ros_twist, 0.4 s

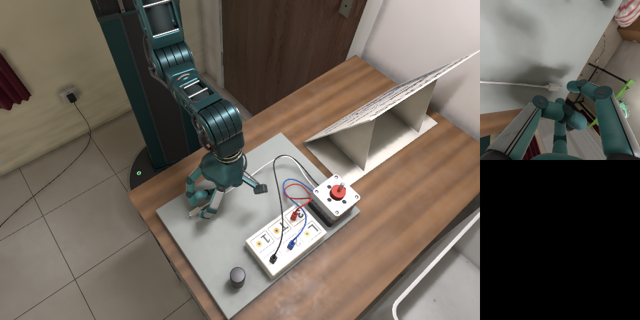R 503 -40 915, 17 -53 -83, 9 -83 55, 32, tips 0 29 107, 19 11 152, -19 11 152. Base. Camera 820 -107 1607, -48 24 -84, 41 91 2

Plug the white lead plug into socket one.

twist: {linear: {x: -0.029, y: -0.012, z: -0.024}, angular: {x: -0.22, y: 0.15, z: 0.11}}
gripper: {position: 0.032}
thumb: {thumb_x: 0.000, thumb_y: 0.000, thumb_z: 0.000}
index: {index_x: 0.000, index_y: 0.000, index_z: 0.000}
middle: {middle_x: 0.000, middle_y: 0.000, middle_z: 0.000}
cmd_vel: {linear: {x: 0.000, y: 0.000}, angular: {z: 0.000}}
